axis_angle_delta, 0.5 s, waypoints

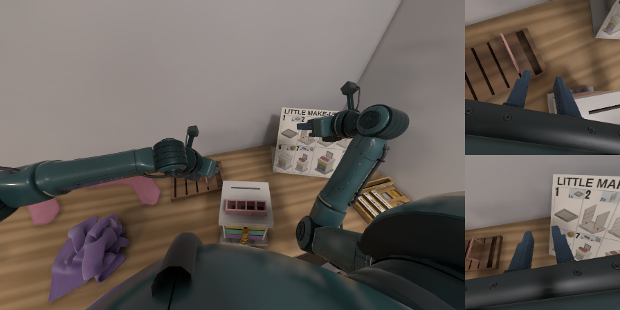R 464 -363 305, 84 6 -55, 7 -100 0, 29. L 461 -36 193, 46 -38 -80, -60 -80 4, 37. Base. Head -15 44. Camera 109 -21 588, 70 -19 -69, -26 -97 0

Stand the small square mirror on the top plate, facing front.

right position: 0.0 0.0 0.0
left position: 8.2 1.8 -8.4; rotation: 0.09 0.07 0.99 37.1; gripper: 3.4
base: 0.0 0.0 0.0
head: 0.1 0.0
